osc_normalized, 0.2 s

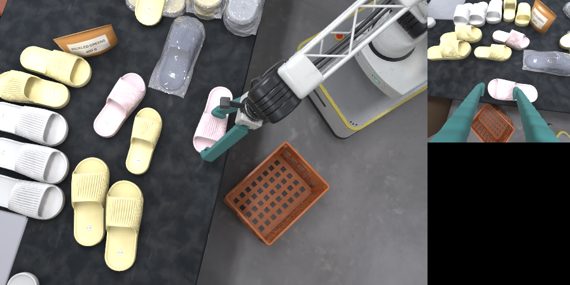R 956 25 876, 27 -17 -95, -71 -70 -8, 115. Camera 1101 250 2092, -10 -16 -98, -86 52 0

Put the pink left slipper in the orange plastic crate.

[-0.022, -0.003, 0.062, -0.046, 0.066, -0.024, -0.21]
